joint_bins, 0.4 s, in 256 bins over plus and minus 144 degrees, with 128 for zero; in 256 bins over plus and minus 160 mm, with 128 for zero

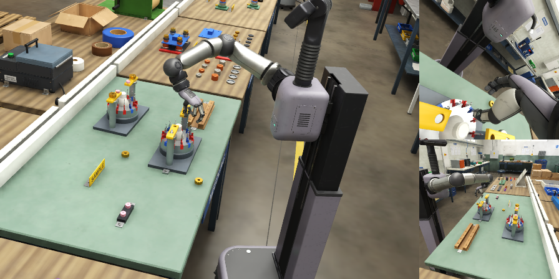R joints 114 36 67 90 -35 -88 -100, 425 -63 175, 0 -1 -100, -81 58 -1, 44, tips 12 11 104, 19 67 106, 5 68 106, -8 34 56. Torso joints 775. Base. Camera 602 1470 1000, -14 -85 -51, -99 10 11

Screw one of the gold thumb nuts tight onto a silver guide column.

127 120 128 131 128 145 144 137 128 128 128 128 128 128 128 128 128 128 128 128 128 128 128 128
